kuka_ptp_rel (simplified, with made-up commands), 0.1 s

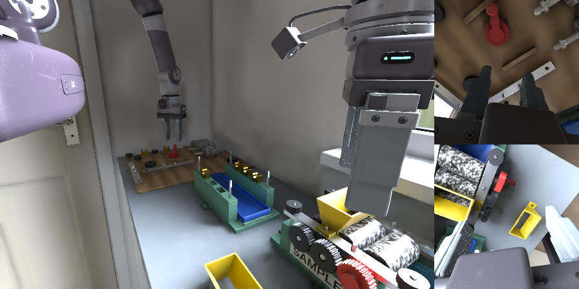R joints 19 25 24 105 1 25 35, 401 -302 212, 0 0 -100, -81 -58 0, 94. L joints 27 39 38 85 0 19 18, 399 357 99, -1 -1 -100, 70 -71 0, 38. Torso joints 881. Base. Camera 177 -414 304, 45 85 -28, 88 -47 0

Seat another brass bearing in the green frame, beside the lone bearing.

L: PTP_REL {A1 2.68, A2 2.29, A3 -1.24, A4 -2.66, A5 0.04, A6 1.57, A7 0.46}
